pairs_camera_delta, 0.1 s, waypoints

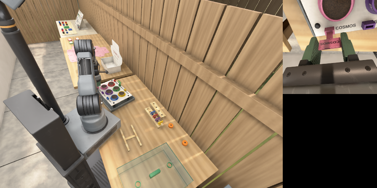R -397 -96 1218, -7 74 67, 65 54 -53, 44. Base. Camera 1691, 6 -74 -67

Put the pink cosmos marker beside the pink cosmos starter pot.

position x=+0 y=+5 z=+5 rotation rx=+0.0 ry=-0.5 rz=-0.6 grip=-4 | base forward=+0 left=+0 turn_left=+0.0
